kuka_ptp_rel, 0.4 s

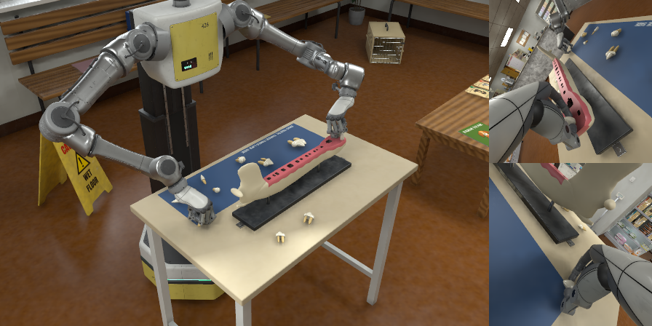R joints 27 74 -74 116 11 -32 66, 509 -326 3, 1 0 -100, 92 39 1, 4, tips 17 36 122, 19 65 123, 7 47 73, -11 44 64. L joints 27 52 -25 109 81 -69 -57, 613 269 130, 30 -1 -95, -1 100 -1, 2, tips 18 -38 122, 19 -65 123, 7 -48 68, -11 -47 60. Torso joints 806. Base. Camera 1480 -1031 1064, -60 56 -57, 69 72 -1

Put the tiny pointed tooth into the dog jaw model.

R: PTP_REL {A1 -0.06, A2 0.02, A3 0.04, A4 0.03, A5 -0.07, A6 0.01, A7 0.03}
R: GRIP(0.0)
R: SET_middle({middle_x 0.0, middle_y 1.0, middle_z -3.4})
R: SET_ring({ring_x 0.0, ring_y 0.3, ring_z -1.9})
L: PTP_REL {A1 0.10, A2 0.21, A3 0.17, A4 0.28, A5 0.18, A6 -0.17, A7 0.26}
L: GRIP(7.8)
L: SET_thumb({thumb_x -1.2, thumb_y 4.4, thumb_z 0.0})
L: SET_index({index_x -1.1, index_y -4.6, index_z 0.0})
